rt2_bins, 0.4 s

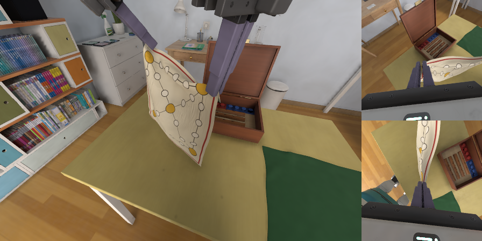R 388 -66 307, 14 10 -98, 58 -82 0, 2. L 591 86 339, 37 -53 -76, -82 -57 0, 8. Base. Head 0 42. Camera 154 0 433, 74 0 -67, 0 -100 0

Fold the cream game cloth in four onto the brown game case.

0 129 126 128 128 128 128 255 129 126 127 128 128 128 246 128 128 128 128 128
